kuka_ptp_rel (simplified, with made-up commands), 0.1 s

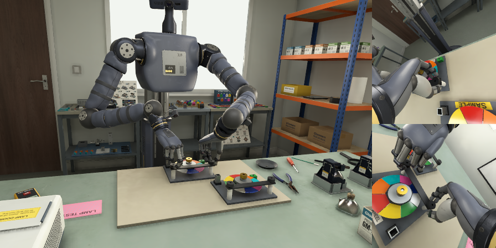R joints 0 30 -33 125 10 -73 27, 405 -133 81, 0 0 -100, 95 30 0, 26, tips 15 26 124, 24 66 126, 6 67 125, -9 40 61, -21 40 55. L joints 57 9 -75 65 89 -101 -118, 439 22 80, 0 0 -100, 99 13 0, 25, tips 17 -27 124, 24 -67 125, 6 -68 125, -10 -40 63, -21 -40 57. Torso joints 778. Base. Camera 1148 -489 444, -85 47 -24, 47 88 3

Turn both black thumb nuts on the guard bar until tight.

R: PTP_REL {A1 -0.08, A2 -0.16, A3 -0.14, A4 -0.07, A5 -0.25, A6 0.06, A7 0.05}
R: GRIP(26.2)
L: GRIP(26.5)
